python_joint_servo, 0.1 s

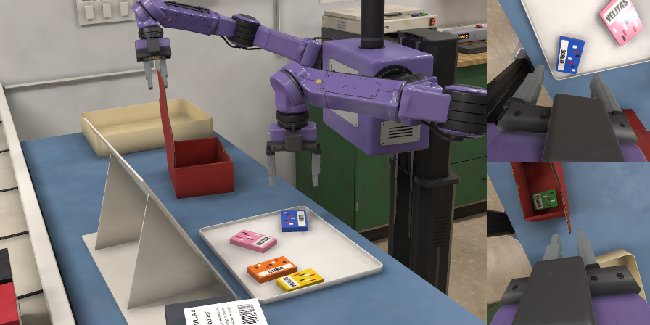R joints 112 36 84 63 -18 -113 -21, 603 -183 1110, 0 43 -90, 100 -2 -1, 29. L joints 171 82 22 128 -38 -116 154, 378 336 986, 1 0 -100, 96 -26 1, 81. Torso joints 698. Base. Camera 749 1532 1481, -20 -92 -34, -97 23 -5
right.servo_j([1.959, 0.631, 1.474, 1.094, -0.313, -1.974, -0.363])
right.gripper.move(0.029)
left.servo_j([2.980, 1.438, 0.382, 2.234, -0.657, -2.029, 2.690])
left.gripper.move(0.081)
torso.move(0.698)
base.move(0.000, 0.000, 0.000)

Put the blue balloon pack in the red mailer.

right.servo_j([1.958, 0.627, 1.474, 1.089, -0.313, -1.975, -0.363])
left.servo_j([2.813, 1.478, 0.470, 2.244, -0.760, -1.991, 2.674])
left.gripper.move(0.067)
